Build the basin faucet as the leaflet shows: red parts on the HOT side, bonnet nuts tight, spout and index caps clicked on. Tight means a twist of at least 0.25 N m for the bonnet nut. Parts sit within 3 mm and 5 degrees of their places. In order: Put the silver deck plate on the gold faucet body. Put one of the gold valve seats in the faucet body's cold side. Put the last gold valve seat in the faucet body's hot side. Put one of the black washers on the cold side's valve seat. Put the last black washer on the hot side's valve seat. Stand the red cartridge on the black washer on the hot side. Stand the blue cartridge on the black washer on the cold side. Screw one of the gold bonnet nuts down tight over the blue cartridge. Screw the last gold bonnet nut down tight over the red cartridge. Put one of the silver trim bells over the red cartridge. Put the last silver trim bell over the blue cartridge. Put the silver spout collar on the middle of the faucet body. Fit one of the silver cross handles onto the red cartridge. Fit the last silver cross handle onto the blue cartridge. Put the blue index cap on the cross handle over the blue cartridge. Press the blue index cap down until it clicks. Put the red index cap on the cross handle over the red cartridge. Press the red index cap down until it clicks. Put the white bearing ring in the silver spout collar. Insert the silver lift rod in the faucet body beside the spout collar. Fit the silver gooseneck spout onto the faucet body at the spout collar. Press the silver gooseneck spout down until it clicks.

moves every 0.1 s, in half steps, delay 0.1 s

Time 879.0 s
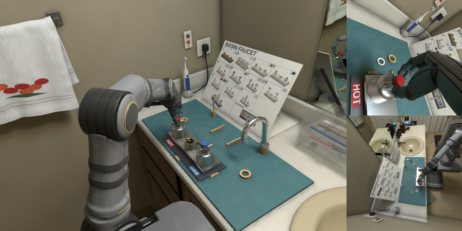C533 R490631446504600504528495596024t512521604i520557605m506558605e466559347

R499474503494500506500m499500500
R497472504491500509500
R497480504
hold
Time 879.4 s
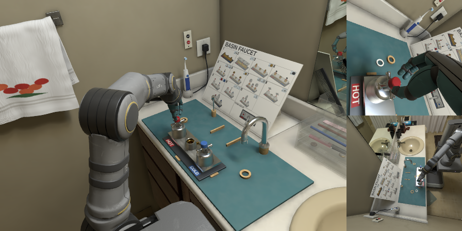C533 R490627447501600502529498596024t512521604i520557605m505558605e466559347

hold
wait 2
Rt500504500i500496500m500496500
Rt500505500i500495500m500495500
Ri500495500
